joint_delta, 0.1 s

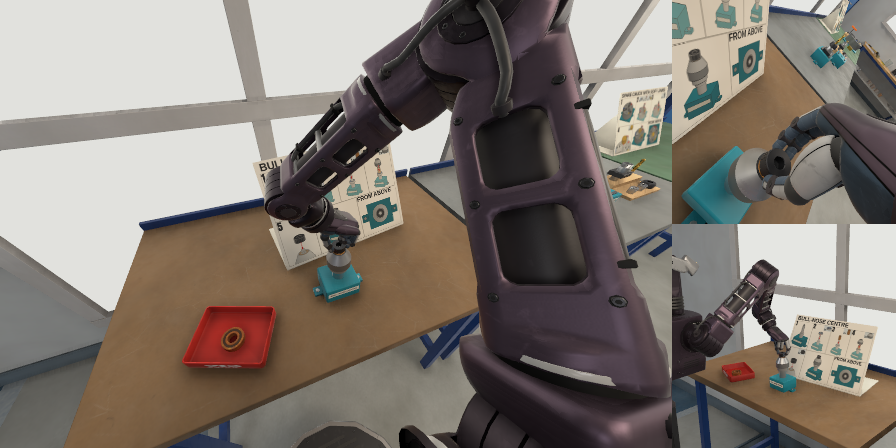R joints 137 14 -145 115 107 -75 154, 438 -154 161, 0 0 -100, 16 -99 0, 23, tips 13 21 104, 20 58 105, 5 57 105, -8 35 47, -19 36 43. Torso joints 618. Base. Camera 129 -30 526, 69 -26 -67, -36 -93 0

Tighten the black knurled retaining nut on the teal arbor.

R481471487425610458560485t502512497i499494499m500493498r500500500l500500500 B500500500
